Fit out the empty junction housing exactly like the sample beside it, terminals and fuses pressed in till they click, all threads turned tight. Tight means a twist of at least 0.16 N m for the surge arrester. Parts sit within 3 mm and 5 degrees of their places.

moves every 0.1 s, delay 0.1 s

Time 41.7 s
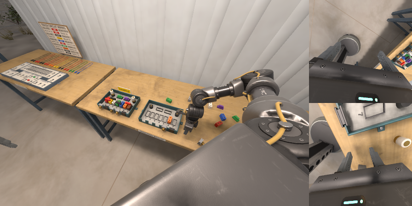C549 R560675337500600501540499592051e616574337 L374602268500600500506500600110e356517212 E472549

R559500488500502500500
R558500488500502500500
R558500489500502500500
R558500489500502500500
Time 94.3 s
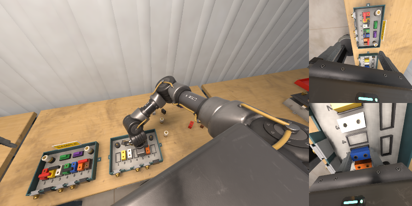C549 R480687306500600500475500597049e517589345 L374602268500600500506500600110e356516212 E472549

hold
hold
hold
R500494500e497493502
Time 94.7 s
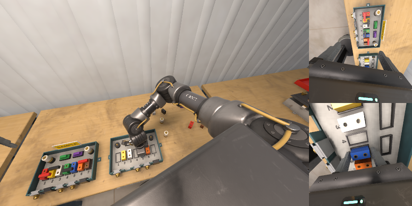C549 R480686306500600500475500597059e517589346 L374602268500600500506500600110e356517212 E472549

R500484501e496485504
R510476505500503500500
R526474511500506500500
R543481517500510500509
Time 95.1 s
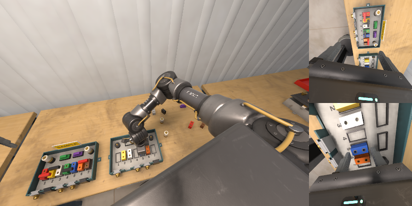C548 R485679308500600500479500598059e521582350 L374602268500600500506500600110e356517212 E472549

R553490523500512500500
R558498525499513500500
R558501525499513500500e567494513
R557501524500513499500
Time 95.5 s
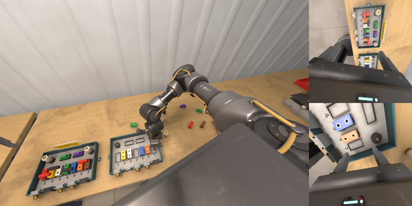C549 R505676318499600500496500600068e544580357 L374602268500600500506500600110e356517212 E472549

R556500524500512499500
R557500524500513500500
R559500524500513500500
R559500525500513500500e573487487
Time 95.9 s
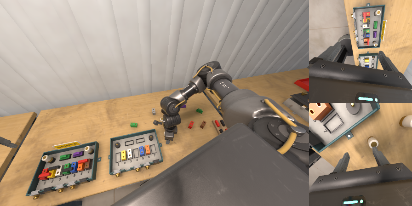C549 R528676328500600500514500599068e574576357 L374602268500600500506500600110e356517212 E472549

R557500525500513500500e567484483
R557500525500513500500
R557500524500513500500
R557500524500513500500
